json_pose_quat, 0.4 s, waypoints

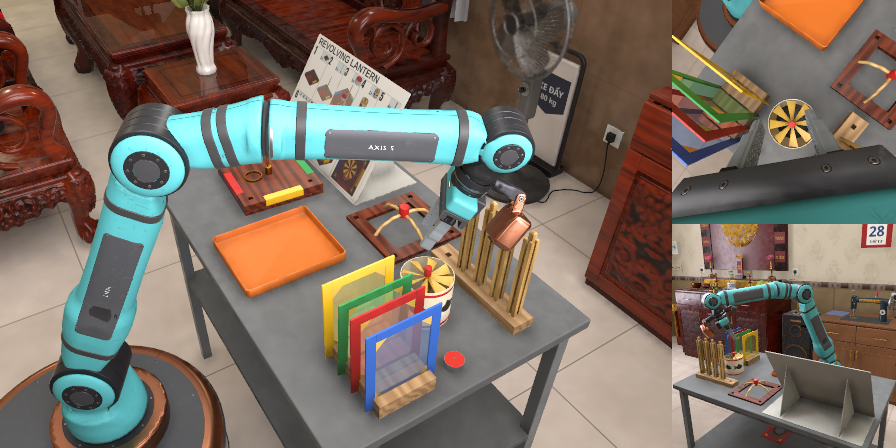R 538 -503 211, -23 38 -90, 85 52 0, 53. Base. Camera -209 -936 918, 58 51 -63, 65 -76 -1
{"arm": {"position": [0.538, -0.503, 0.211], "rotation": [0.199, -0.475, -0.850, -0.112], "gripper": 0.053}, "base": [0.000, 0.000, 0.000]}

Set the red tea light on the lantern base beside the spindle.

{"arm": {"position": [0.484, -0.603, 0.144], "rotation": [0.181, -0.437, -0.877, -0.088]}}
